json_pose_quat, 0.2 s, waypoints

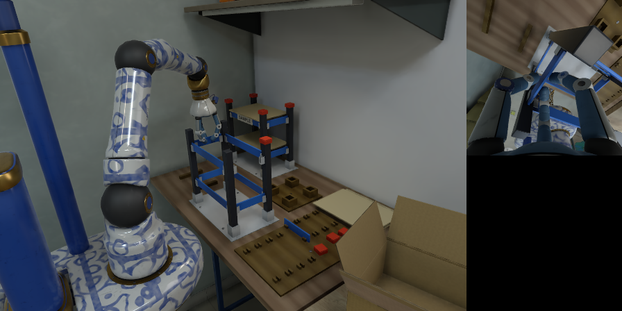R 439 325 240, 5 0 -100, 1 -100 0, 20, tips 0 -18 147, 15 9 147, -16 9 146. Base. Camera -59 -692 649, 47 79 -40, 84 -53 -7
{"arm": {"position": [0.439, 0.325, 0.240], "rotation": [0.000, 1.000, 0.005, 0.027], "gripper": 0.020, "thumb": [0.000, -0.018, 0.147], "index": [0.015, 0.009, 0.147], "middle": [-0.016, 0.009, 0.146]}, "base": [0.000, 0.000, 0.000]}

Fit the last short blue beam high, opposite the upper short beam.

{"arm": {"position": [0.440, 0.319, 0.259], "thumb": [0.000, -0.019, 0.147], "index": [0.016, 0.009, 0.147]}}
